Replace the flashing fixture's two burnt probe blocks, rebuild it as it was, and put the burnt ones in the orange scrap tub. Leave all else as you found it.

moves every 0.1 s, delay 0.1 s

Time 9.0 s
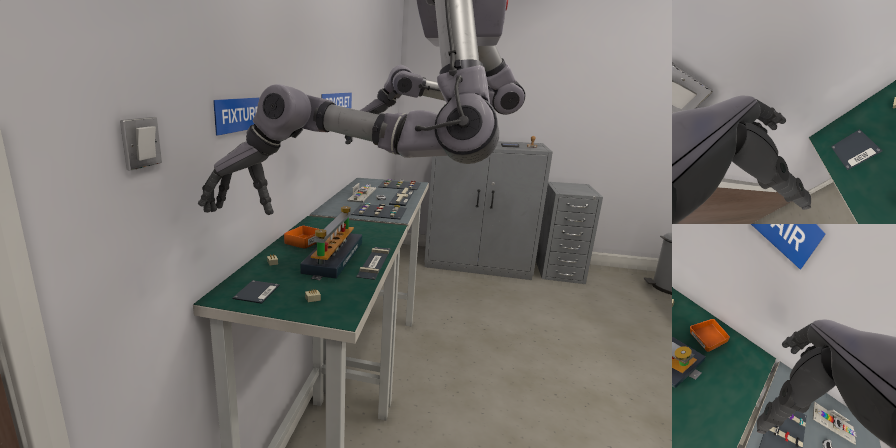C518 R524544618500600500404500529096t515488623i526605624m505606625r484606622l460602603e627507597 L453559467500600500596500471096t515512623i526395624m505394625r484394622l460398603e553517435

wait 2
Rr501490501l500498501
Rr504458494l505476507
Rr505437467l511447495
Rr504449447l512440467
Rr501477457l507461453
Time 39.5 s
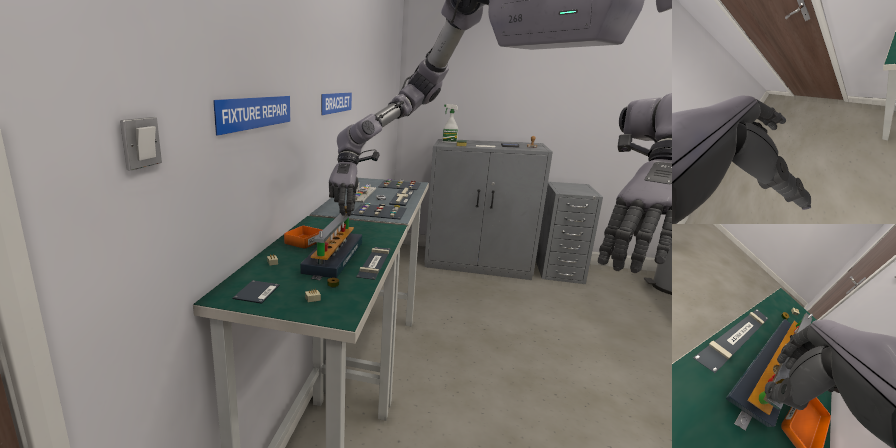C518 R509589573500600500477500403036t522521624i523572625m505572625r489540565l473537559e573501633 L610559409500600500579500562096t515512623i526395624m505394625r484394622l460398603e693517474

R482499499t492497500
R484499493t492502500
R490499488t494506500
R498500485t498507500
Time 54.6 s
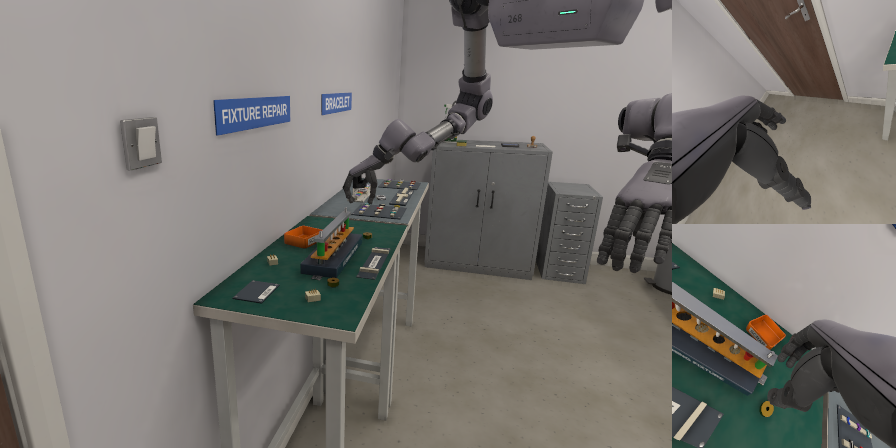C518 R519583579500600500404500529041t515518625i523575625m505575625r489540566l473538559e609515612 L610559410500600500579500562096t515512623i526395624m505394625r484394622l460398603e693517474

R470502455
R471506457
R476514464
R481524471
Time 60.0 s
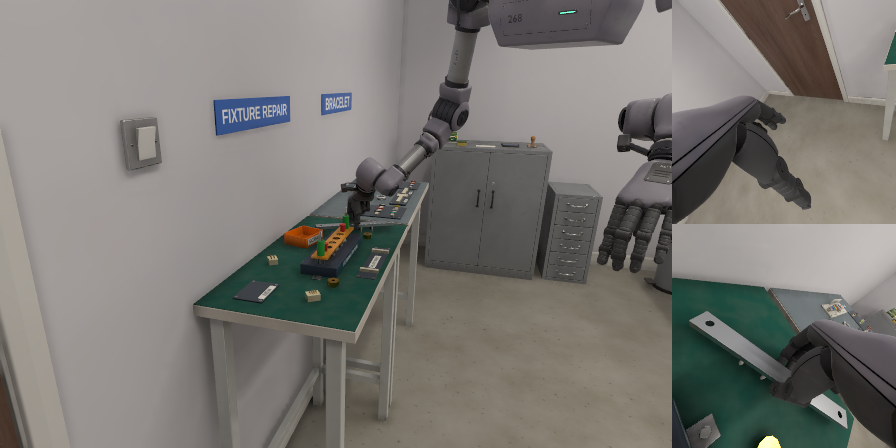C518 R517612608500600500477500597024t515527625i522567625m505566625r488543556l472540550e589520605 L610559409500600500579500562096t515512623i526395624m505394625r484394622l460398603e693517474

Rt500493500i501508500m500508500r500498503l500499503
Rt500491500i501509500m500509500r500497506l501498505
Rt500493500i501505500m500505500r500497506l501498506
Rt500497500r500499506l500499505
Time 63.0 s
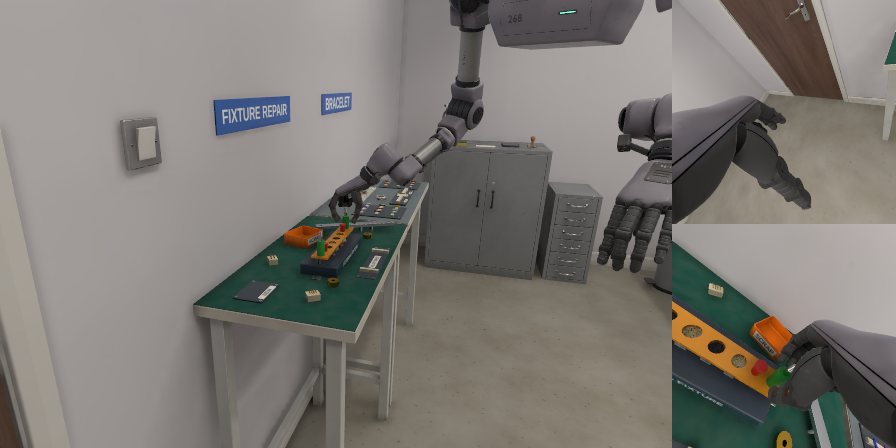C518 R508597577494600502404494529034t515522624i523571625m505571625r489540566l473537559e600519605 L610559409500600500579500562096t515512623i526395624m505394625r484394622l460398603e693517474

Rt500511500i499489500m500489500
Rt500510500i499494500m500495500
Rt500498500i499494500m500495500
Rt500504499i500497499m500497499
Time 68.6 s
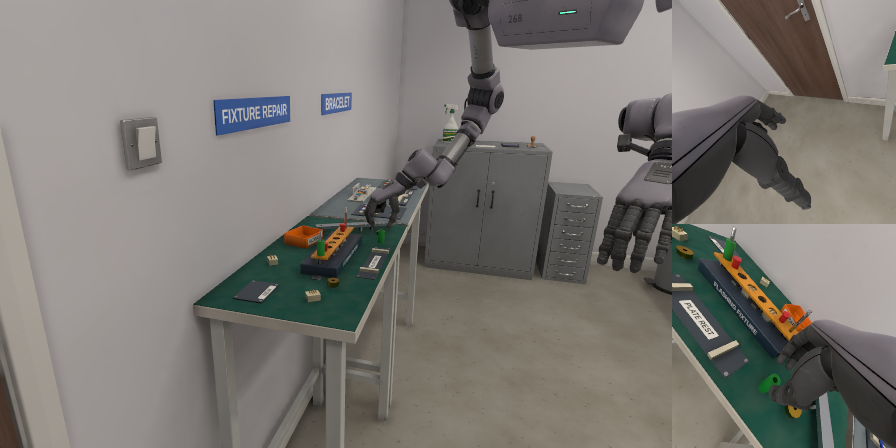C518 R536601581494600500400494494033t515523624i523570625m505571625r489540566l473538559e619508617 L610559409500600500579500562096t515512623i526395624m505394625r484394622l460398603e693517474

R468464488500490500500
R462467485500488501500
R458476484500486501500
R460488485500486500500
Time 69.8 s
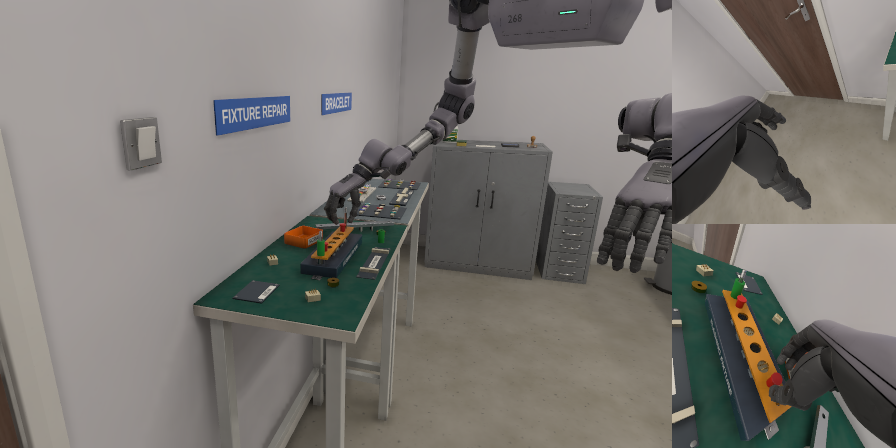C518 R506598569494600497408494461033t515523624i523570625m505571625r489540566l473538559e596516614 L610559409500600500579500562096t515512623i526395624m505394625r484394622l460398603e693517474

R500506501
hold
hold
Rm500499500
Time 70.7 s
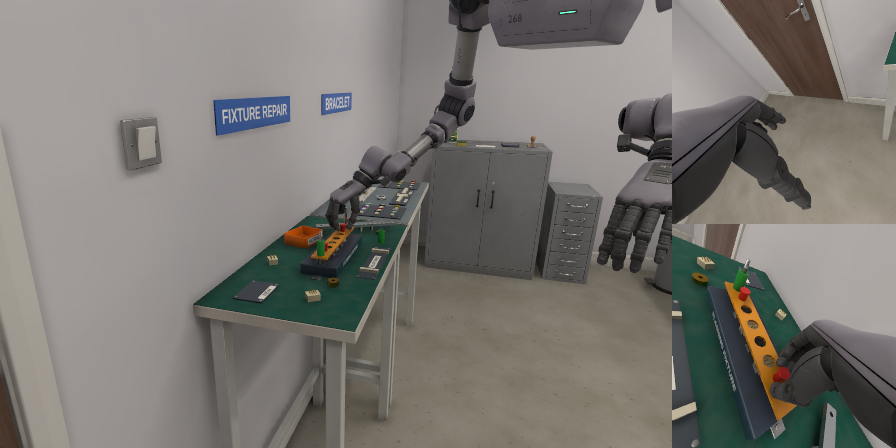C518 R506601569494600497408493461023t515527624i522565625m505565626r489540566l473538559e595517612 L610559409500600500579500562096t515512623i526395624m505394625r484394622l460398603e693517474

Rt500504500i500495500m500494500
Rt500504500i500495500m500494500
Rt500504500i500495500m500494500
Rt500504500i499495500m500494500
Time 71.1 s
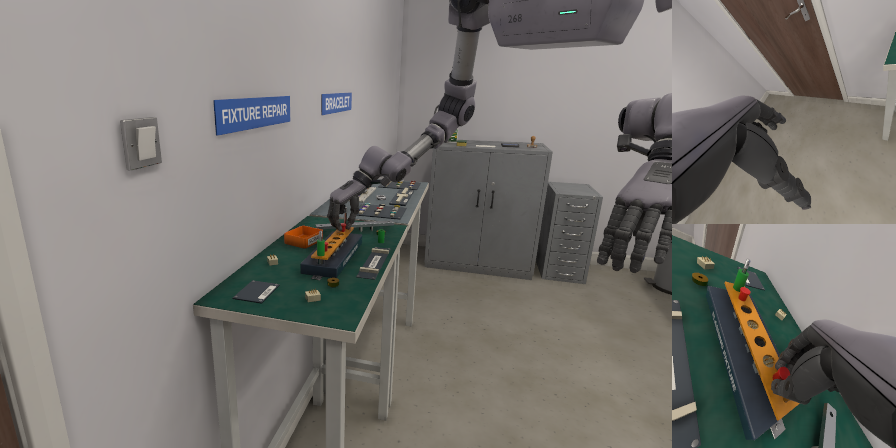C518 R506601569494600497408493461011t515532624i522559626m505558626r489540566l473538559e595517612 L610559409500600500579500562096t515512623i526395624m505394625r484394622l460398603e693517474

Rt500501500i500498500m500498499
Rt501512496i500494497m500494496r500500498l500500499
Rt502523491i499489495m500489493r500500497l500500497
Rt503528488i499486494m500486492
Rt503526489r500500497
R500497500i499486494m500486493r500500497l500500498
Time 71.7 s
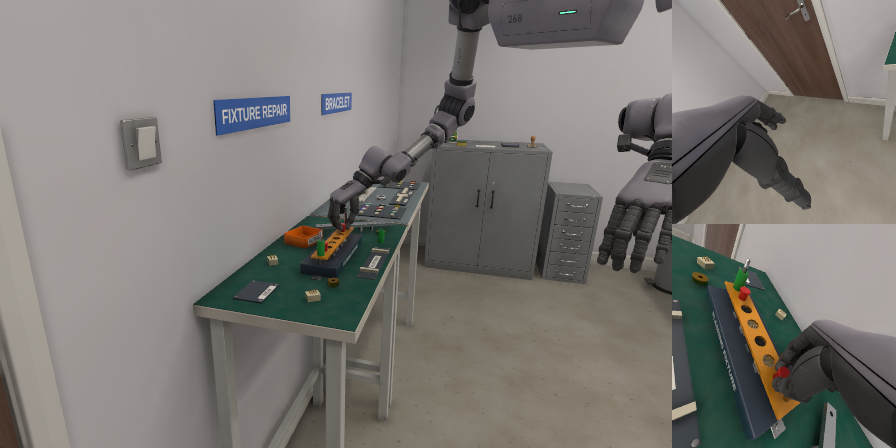C518 R506601569494600497408493461007t515535624i521558625m505556625r489540563l473538557e595517612 L610559409500600500579500562096t515512623i526395624m505394625r484394622l460398603e693517474

R500494500t502517494i499490497m500490496l500500498
R500490499t502519493i499489496m500489495r500500497l500500498
R500487499t502522491i499487495m500488494l500501498
R499481500t502524490i499486494m500486493r500501497l500501498
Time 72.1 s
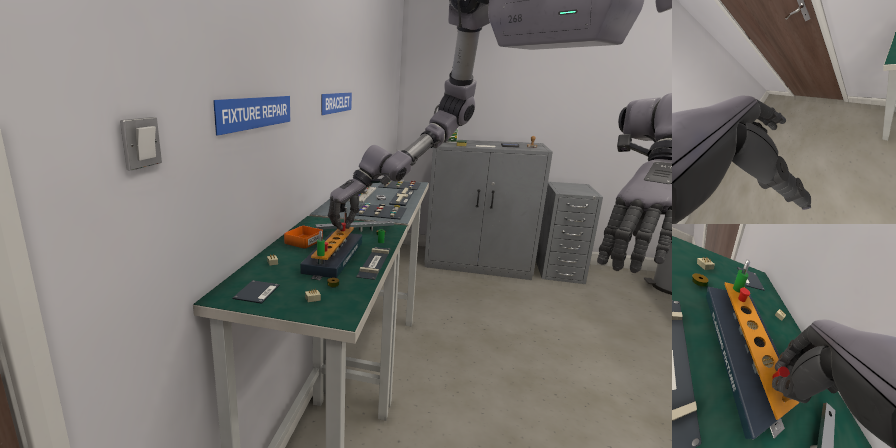C518 R506600569494600497408494461007t515535624i521558625m505557626r489541561l473538555e596517613 L610559409500600500579500562096t515512623i526395624m505394625r484394622l460398603e693517474

R500475500t503526489i499485494r500501497l500501498
R502468502500502500500t501518493i499490496m500490495l500501498
R504463505500505500500r500501498
R509467510500509500500t502519493i499489496l500501499
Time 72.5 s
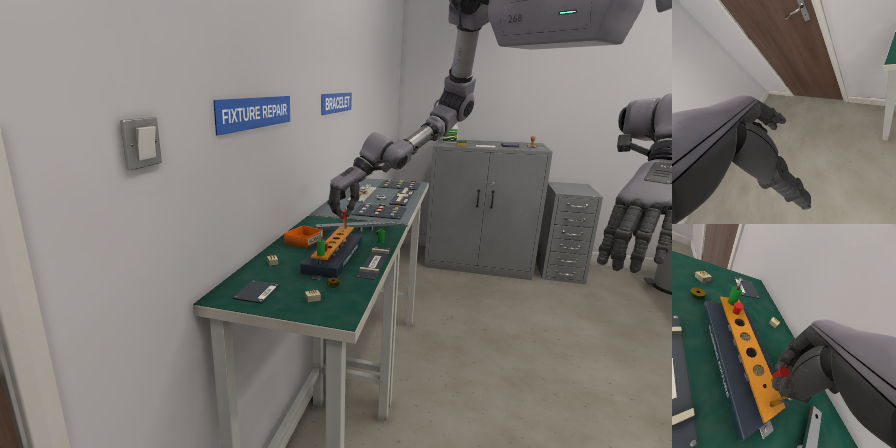C518 R506589569494600497408493462007t515535624i521557625m505556625r488542557l472539552e597513619 L610559409500600500579500562096t515512623i526395624m505394625r484394622l460398603e693517474

R514473514500514500500t502522491i499488495m500488494r500501499
R518487517500517500500t503525490i499487495m500487494
R519500519500519500500t503526489i499486494m500487493
R519514518501518500500
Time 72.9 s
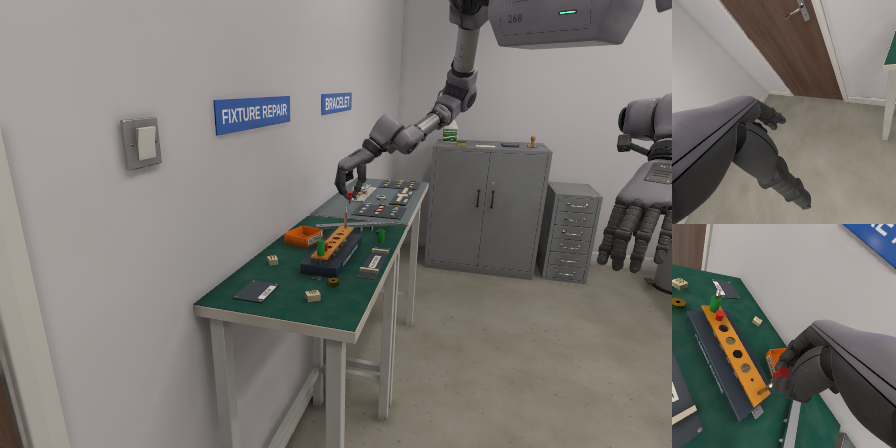C518 R512578575493600498402493481007t515535624i521557625m505556625r488543556l472540551e602507627 L610559409500600500579500562096t515512623i526395624m505394625r484394622l460398603e693517474

R519525518501518500500t502522491i499488495m500489494
R519533518500518500500t502518494i499490497m500491496
R519537519500519500500
R517538517500517500500
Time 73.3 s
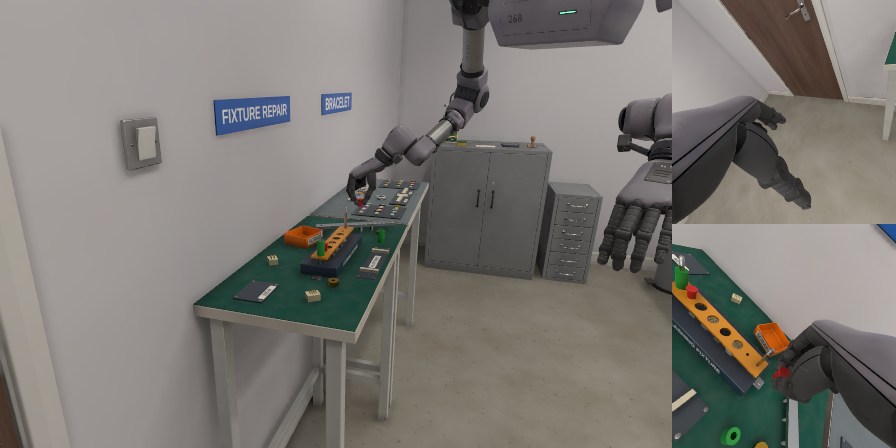C518 R519585582493600500400493505007t515535624i521557625m505556625r488543555l472540551e610508623 L610559409500600500579500562096t515512623i526395624m505394625r484394622l460398603e693517474

R514536513500513500500i499490496
R508529509500509500500
R504520504
R501511500
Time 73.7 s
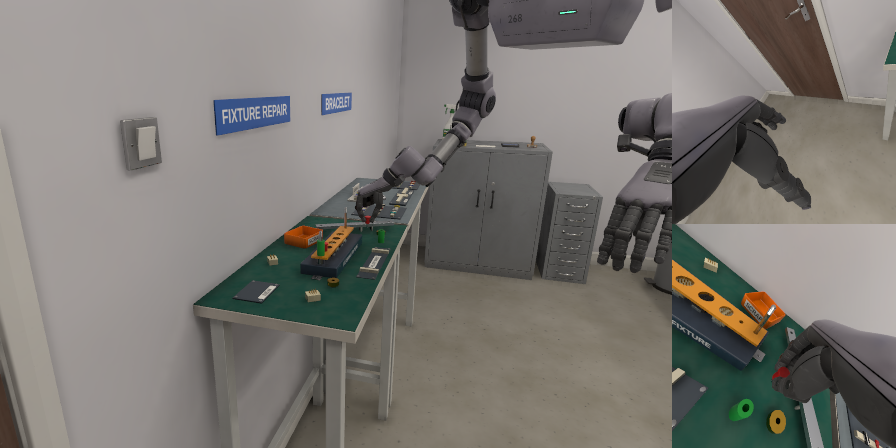C518 R526602590494600502404493529007t515534624i521557625m505556626r488543555l472540551e612512616 L610559409500600500579500562096t515512623i526395624m505394625r484394622l460398603e693517474

R500504500
hold
hold
hold
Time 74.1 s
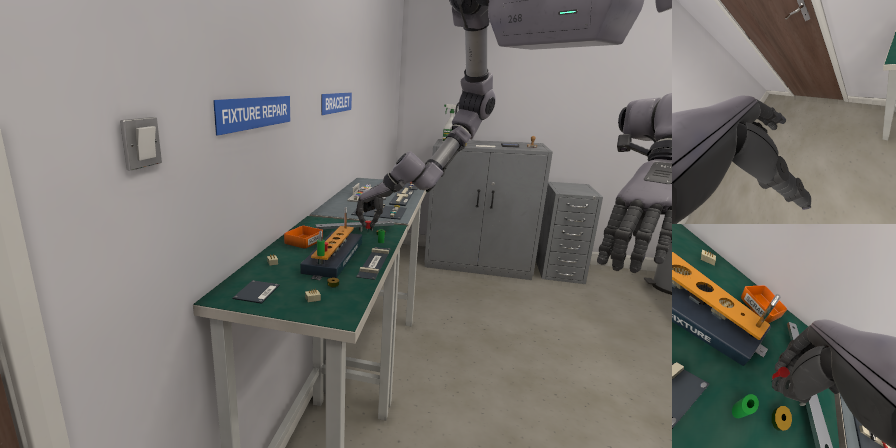C518 R526605590494600502405493529007t515534624i521557625m505556626r488543555l472540551e612513614 L610559409500600500579500562096t515512623i526395624m505394625r484394622l460398603e693517474

R504497503
R510496507
R519497513
R524499515
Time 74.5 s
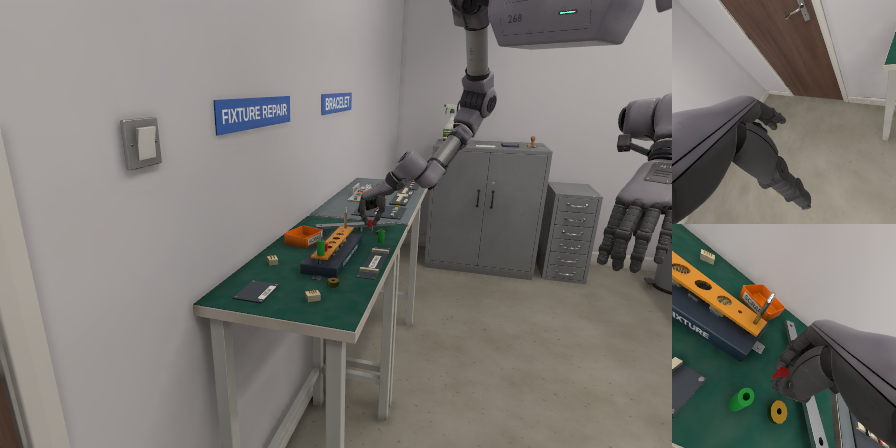C518 R529604592494600502405493529007t515534624i521557625m505556626r488543555l472540551e613511616 L610559409500600500579500562096t515512623i526395624m505394625r484394622l460398603e693517474

R521502513
R514504508
R507503504
hold
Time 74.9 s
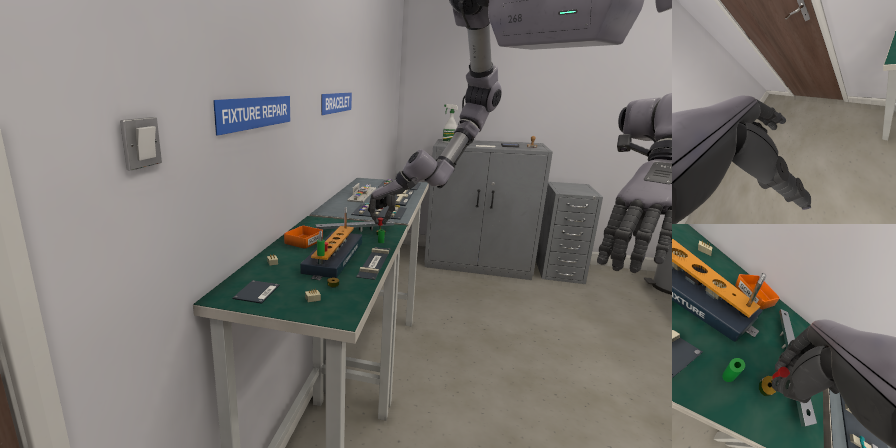C518 R537605596494600502405493529007t515534624i521557625m505556626r488543555l472540551e618507620 L610559409500600500579500562096t515512623i526395624m505394625r484394622l460398603e693517474

hold
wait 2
R500501500
R501503500
R501505499
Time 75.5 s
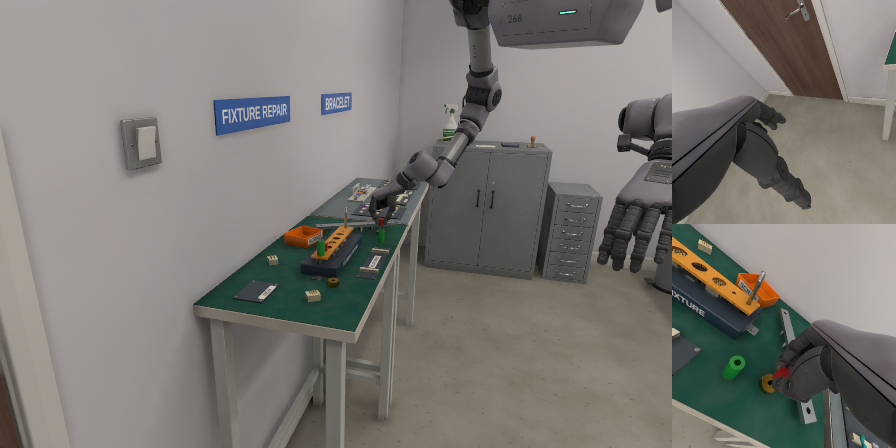C518 R538605597494600502405493529007t515534624i521557625m505556626r488543555l472540551e618507620 L610559409500600500579500562096t515512623i526395624m505394625r484394622l460398603e693517474

R500507499
R499509500
R500510500
R501508500
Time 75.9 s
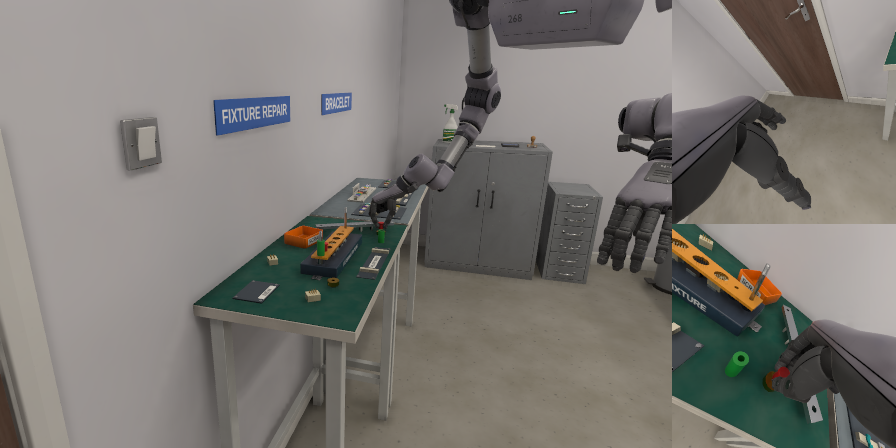C518 R538609596494600502405493529007t515534624i521557625m505556626r488543555l472540551e617508618 L610559409500600500579500562096t515512623i526395624m505394625r484394622l460398603e693517474

R500505500
hold
Rt501520492i499490496
Rt502523491i499488496m500489495
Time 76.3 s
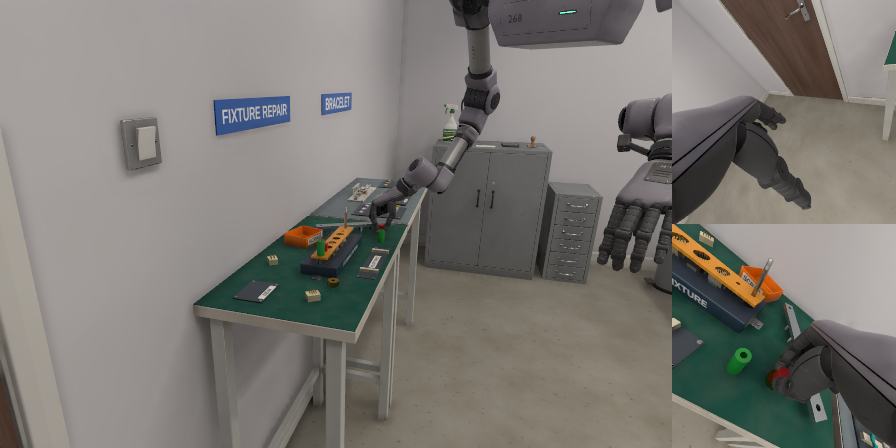C518 R538610596494600502405493529007t515534624i521557625m505556625r488543555l472540551e616509617 L610559409500600500579500562096t515512623i526395624m505394625r484394622l460398603e693517474

Rt502525489i499487495m500488494
Rt502520492i499490496m500490495
Rt500507498i500496499m500497499
Rt500499500i500501500m500501500
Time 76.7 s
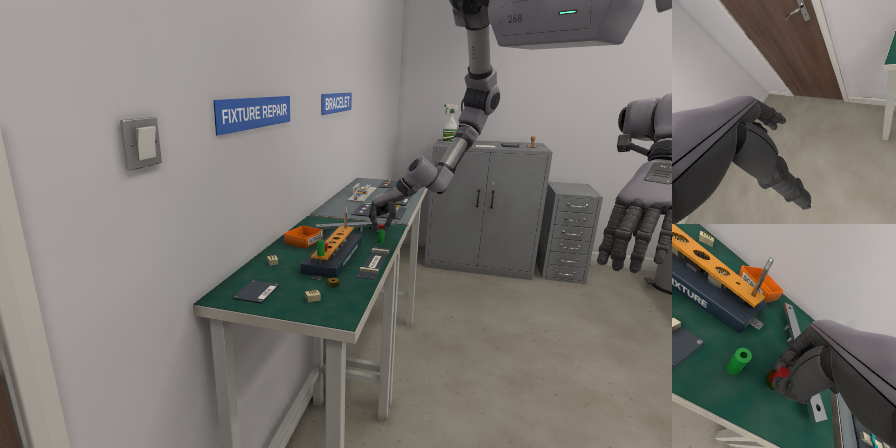C518 R538610596494600502405493529007t515535624i521557625m505556625r488543555l472540551e616509618 L610559409500600500579500562096t515512623i526395624m505394625r484394622l460398603e693517474

hold
Rt500499500i500501500m500501500
Ri500501500m500501500
Rt500498500i500503500m500503500
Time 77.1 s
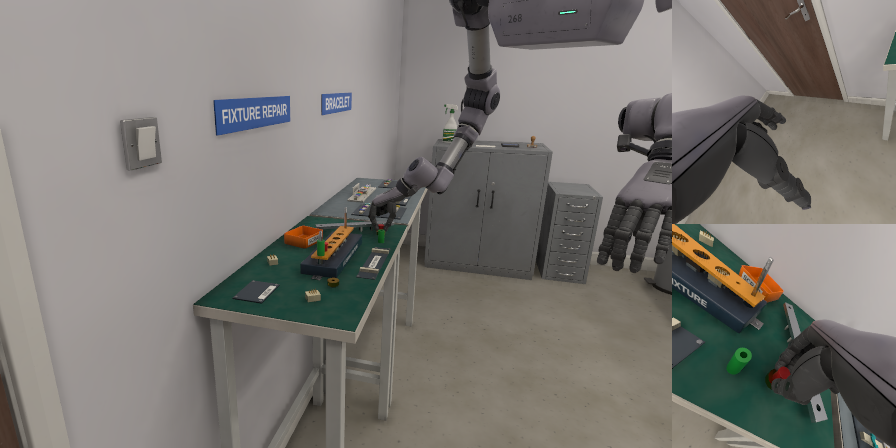C518 R538611596494600502405493529011t515532624i521559626m505558626r488543555l472540551e616509617 L610559409500600500579500562096t515512623i526395624m505394625r484394622l460398603e693517474

Rt500493500i501508500m500509500r500499503l500499502
Rt500490500i501510499m500513499r500499505l500499504
Rt500492500i501509500m500510500r500499506l500499504
Rt500497500i500505500r500499506l500499505
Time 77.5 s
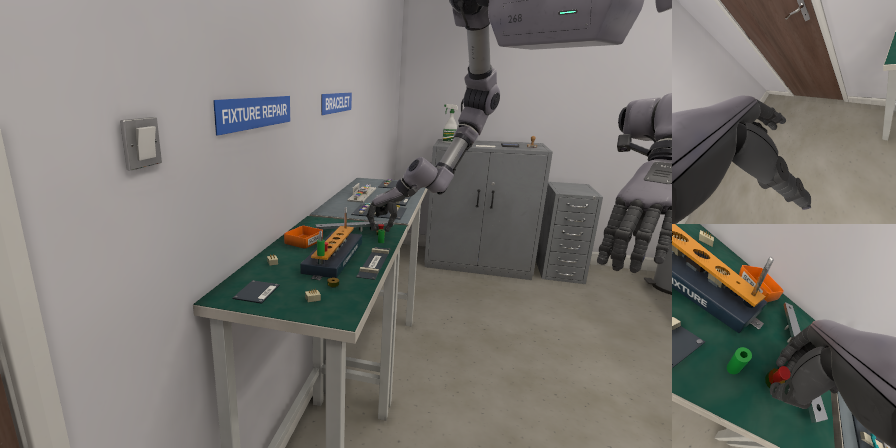C518 R538611596494600502405493529028t515524624i522567625m505568625r488542559l472539554e616509617 L610559409500600500579500562096t515512623i526395624m505394625r484394622l460398603e693517474

Rr500499505l500499504
Rr500499504l500499504
R500496500
R500491500
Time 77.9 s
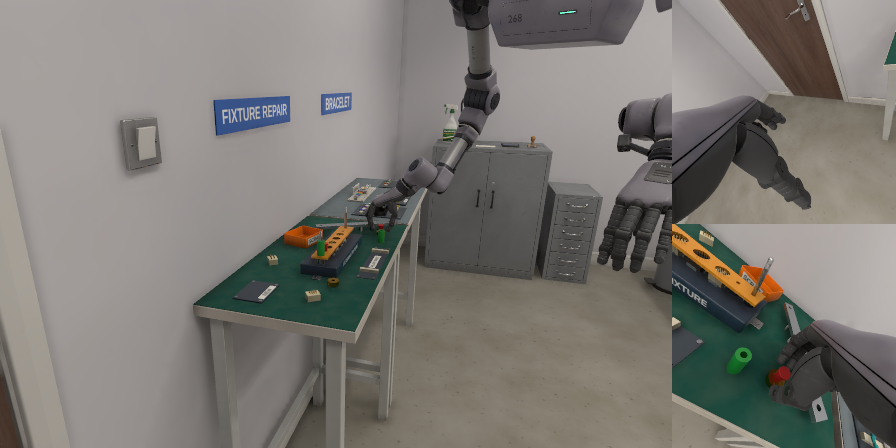C518 R538610596494600502405493529033t515523624i523571625m505571626r489540565l473538559e616509617 L610559409500600500579500562096t515512623i526395624m505394625r484394622l460398603e693517474

R499484499
R497476496
R492471491
R487470485500500499500
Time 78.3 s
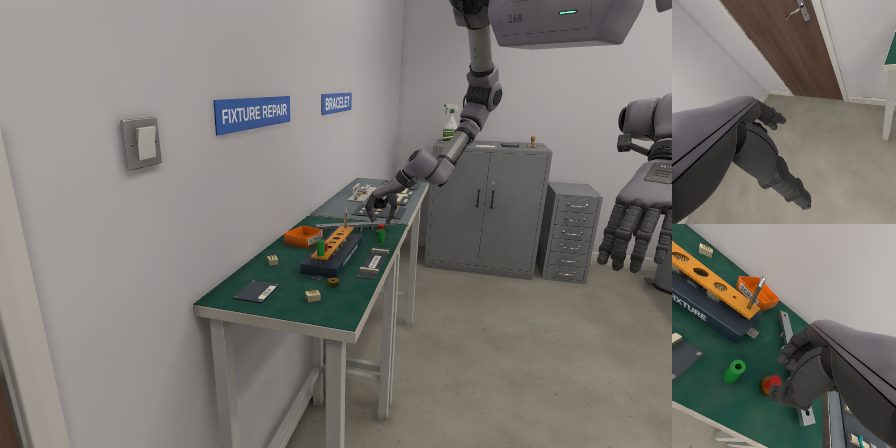C518 R537602595494600502405493529033t515523624i523571625m505571626r489540566l473538560e618507620 L610559409500600500579500562096t515512623i526395624m505394625r484394622l460398603e693517474

R482469479
R478469474500500498500
R475469471500500498500
R473469469500500498500
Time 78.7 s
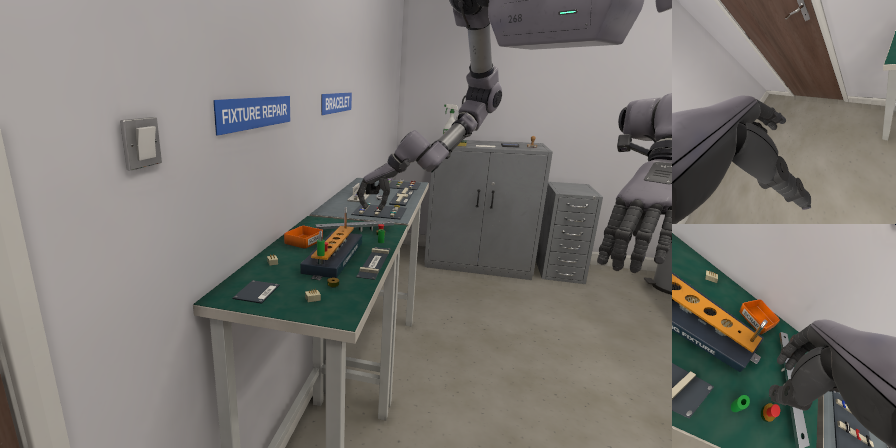C518 R528588586496600502404496529033t515523624i523571625m505571626r489540566l473538560e618508619 L610559409500600500579500562096t515512623i526395624m505394625r484394622l460398603e693517474

R473468469500500498500
R474468470499500498500
R478471475
R482476480500500499500
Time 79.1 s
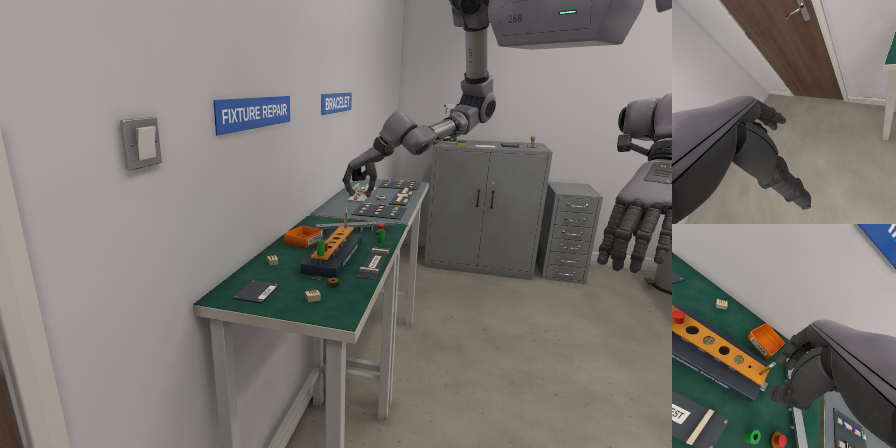C518 R517574572499600501404499529033t515523624i523571625m505571626r489540566l473538560e611515610 L610559409500600500579500562096t515512623i526395624m505394625r484394622l460398603e693517474

R489485487
R493492493
R497496497
hold
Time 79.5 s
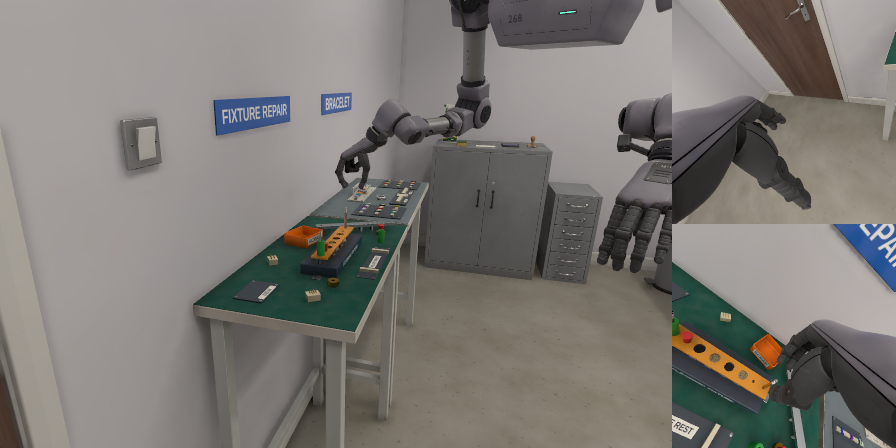C518 R512568568500600501404499529033t515523624i523571625m505571626r489540566l473538560e606519605 L610559409500600500579500562096t515512623i526395624m505394625r484394622l460398603e693517474

hold
hold
B503501500
B512506500
B524512499
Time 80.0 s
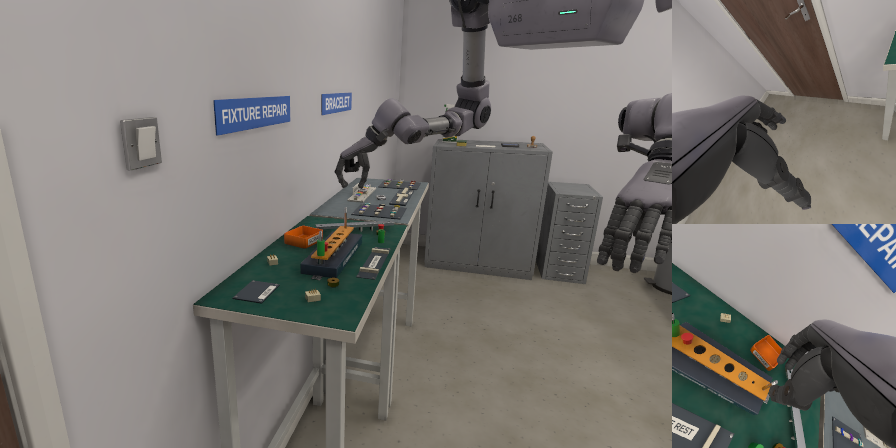C518 R512568567500600501404499529033t515523624i523571625m505571626r489540566l473538560e605519604 L610559409500600500579500562096t515512623i526395624m505394625r484394622l460398603e693517473

B536518499
B545523500
B552526500
B554527499
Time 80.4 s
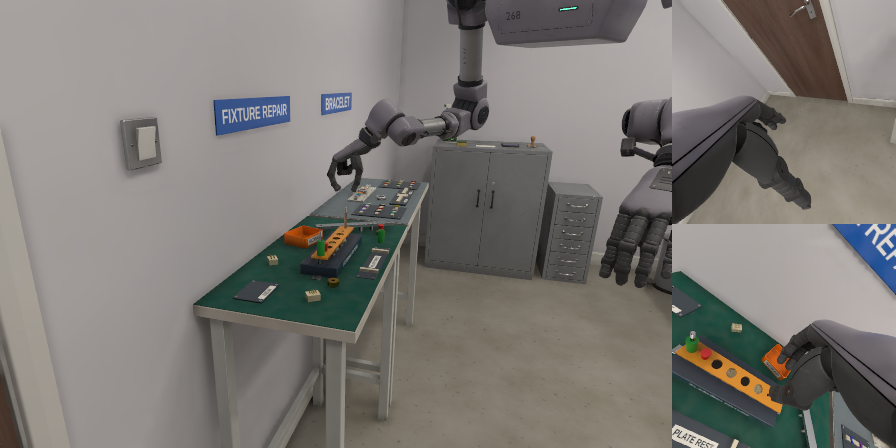C518 R506568553500600501404499529033t515523624i523571625m505571626r489540566l473538560e599519590 L603559395500600500579500562096t515512623i526395624m505394625r484394622l460398603e686517459

R500500500500500499500 B553526499
B549525499
B542521500
B532516500
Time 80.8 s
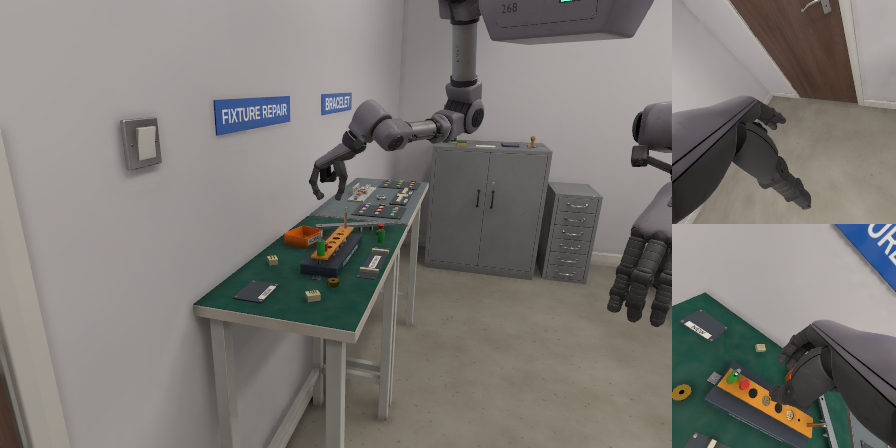C518 R494568529500600500404500529033t515523624i523571625m505571626r489540566l473538560e587519566 L591559371500600500579500562096t515512623i526395624m505394625r484394622l460398603e675517435

B520510500
hold
hold
hold
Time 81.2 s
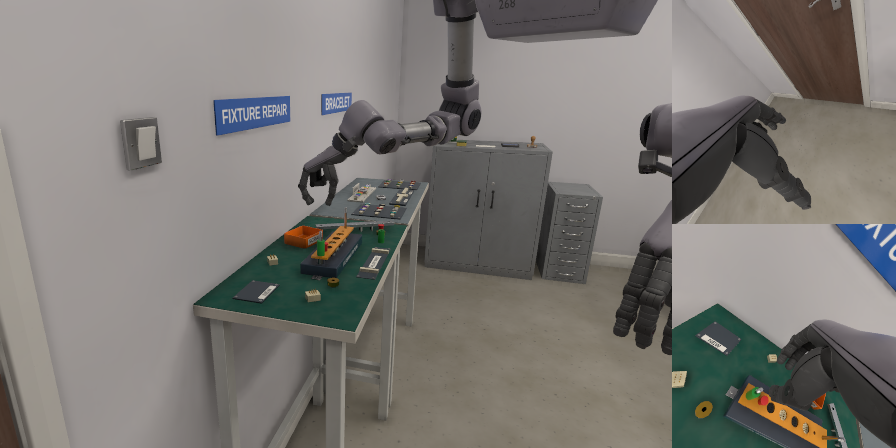C518 R490568519500600501404500529033t515523624i523571625m505571626r489540566l473538560e583519556 L587558361500600500579500562096t515512623i526395624m505394625r484394622l460398603e670517425

hold
hold
hold
L500501500
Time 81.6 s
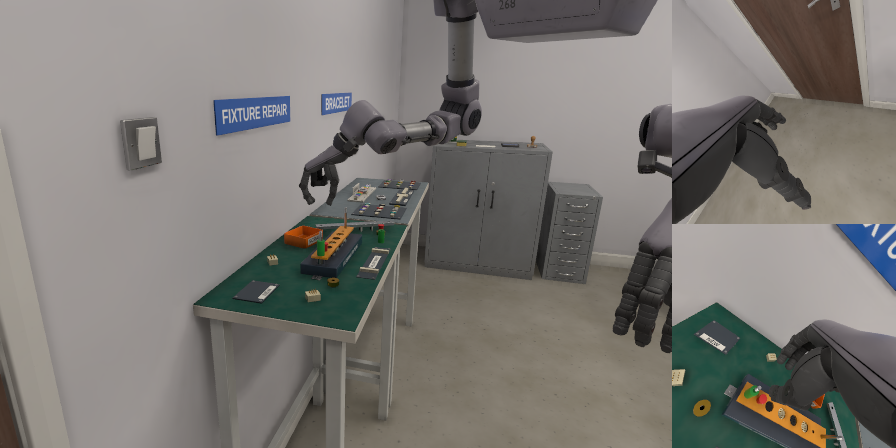C518 R490568520500600501404500529033t515523624i523571625m505571626r489540566l473538560e583519557 L587559362500600500579500562096t515512623i526395624m505394625r484394622l460398603e671517426

R500505500e500505500 L500505500e500505500
R500513500e500513500 L500513500e500513500
R500519500e500519500 L500519500e500519500
R500518500e500520500 L500518500e500519499
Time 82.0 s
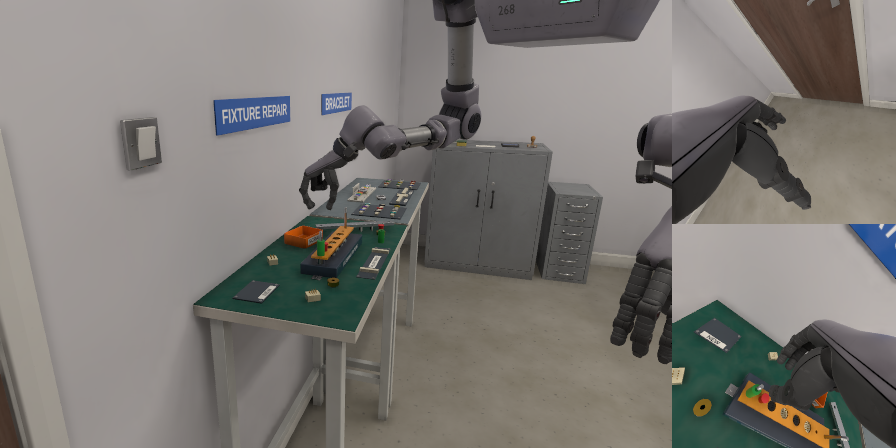C518 R490571520500600501404500530033t515523624i523571625m505571626r489540566l473538560e583522557 L587562362500600500579500562096t515512623i526395624m505394625r484394622l460398603e670520426

R500513500e500515500 L500513500e501515499
R500506500
hold
hold
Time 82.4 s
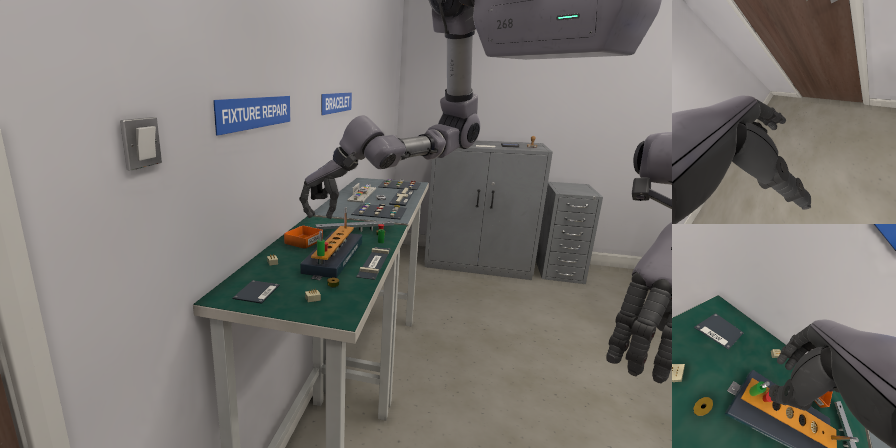C518 R490577520500600501404500529033t515523624i523571625m505571626r489540566l473538560e583528557 L587567362500600500579500562096t515512623i526395624m505394625r484394622l460398603e671526426

L500501500
hold
R500501500500500501500
R501506500501500503500
R502513500501500505500
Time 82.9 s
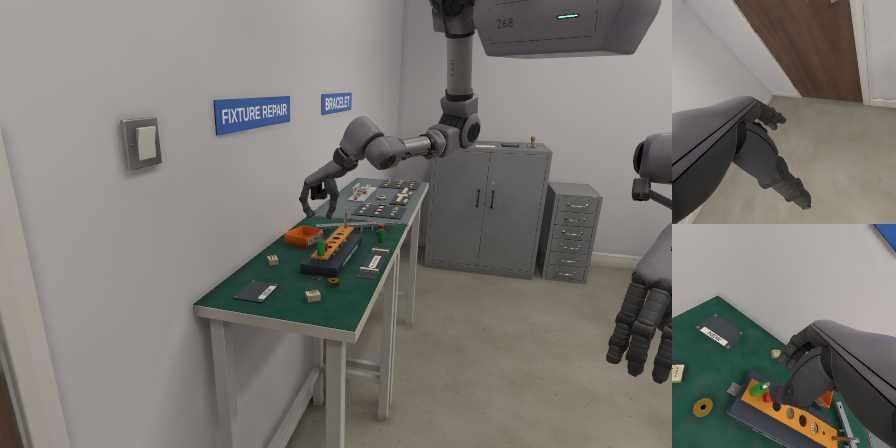C518 R490577520500600501404500530033t515523624i523571625m505571626r489540566l473538560e583528557 L587567362500600500579500562096t515512623i526395624m505394625r484394622l460398603e670526426

R502523500
R501530501500500502500
R500533500
R500532500
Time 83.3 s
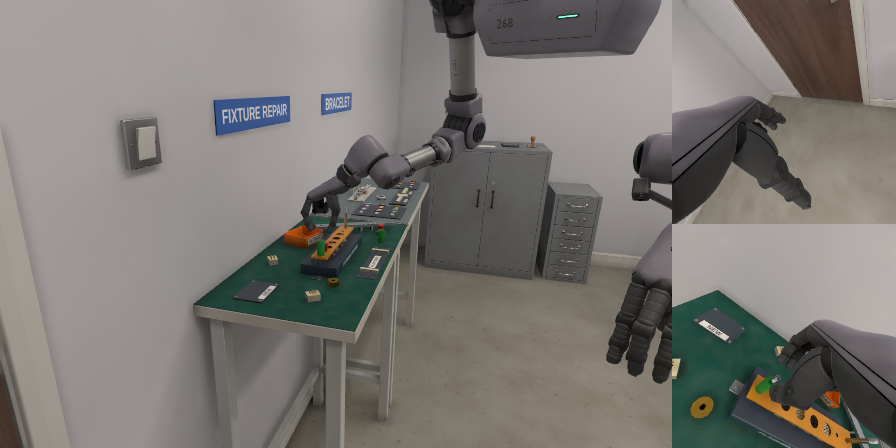C518 R490588520495600502405494530033t515523624i523571625m505571626r489540566l473538560e586528554 L587567362500600500579500562096t515512623i526395624m505394625r484394622l460398603e670526426

R500523500
R500514500
R500506500
R500502500
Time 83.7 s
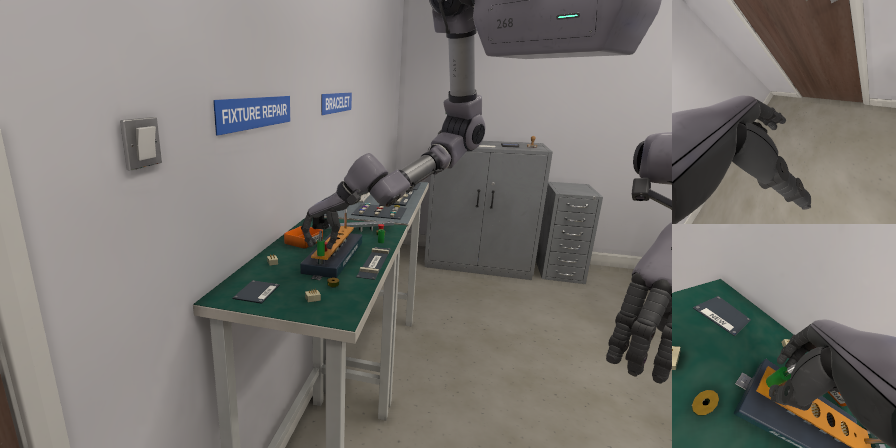C518 R491597520495600502405494530033t515523624i523571625m505571626r489540566l473538560e585529552 L587567362500600500579500562096t515512623i526395624m505394625r484394622l460398603e670526426

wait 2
Rt500502500i500498500m500497500
Rt500505500i499494500m500494500
Rt500508500i499491500m500491500
Rt500510500i499490500m500490500
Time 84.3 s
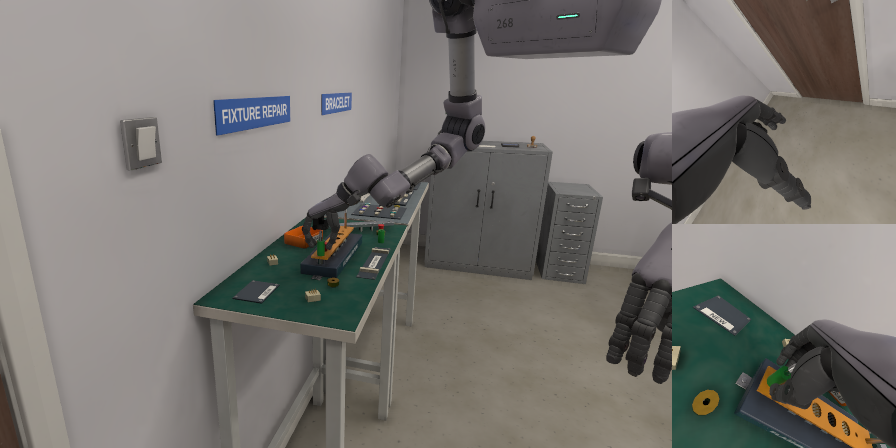C518 R490597520494600502405494530028t515525624i522569625m505568626r489540566l473538560e585529552 L587567362500600500579500562096t515512623i526395624m505394625r484394622l460398603e670526426

Rt500510500i499495500m500494500
Rt500501500i499494500m500495500
Rt501504498i500497499m500497498
Rt501512495i499493497m500493496r500500497l500500498
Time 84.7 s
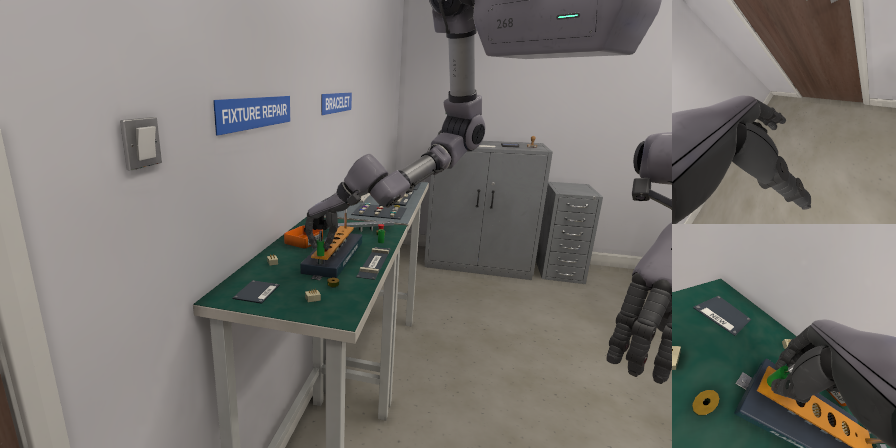C518 R490597520494600502405494530014t515531625i522560626m505560626r489540566l473538560e585529552 L587567362500600500579500562096t515512623i526395624m505394625r484394622l460398603e670526426

Rt502521492i499492496m500491495
Ri499492497r500500497l500500497
R500499500t502520493i499491497m500490496r500500497
R500496500l500500498
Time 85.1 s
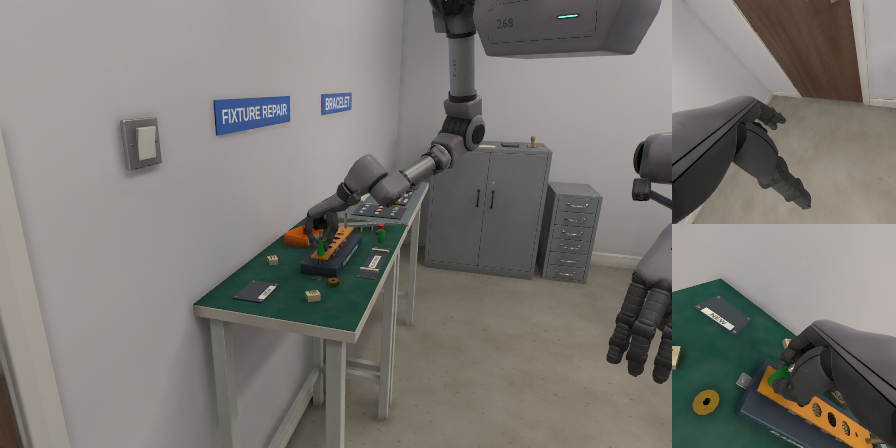C518 R490597520494600502405494530011t515533623i521559625m505559625r489540563l473538557e585529552 L587567362500600500579500562096t515512623i526395624m505394625r484394622l460398603e670526426

R500491500r500500497l500500498
R500483500r500501497l500500498
R500474500
R500468500r500501497l500501498
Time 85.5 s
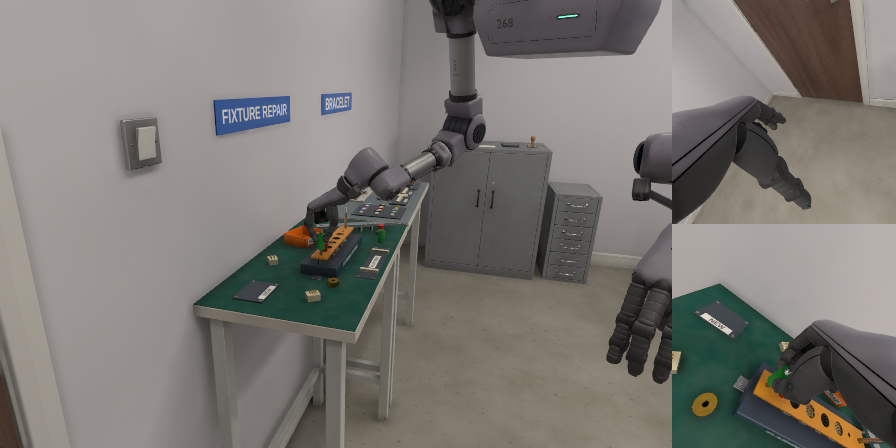C518 R491592520494600502405494530011t515533624i521559625m505560625r488541559l473538555e586528553 L587567362500600500579500562096t515512623i526395624m505394625r484394622l460398603e670526426

R499468501
R498472502
R497480505m500489495r500501499l500501498
R494490512
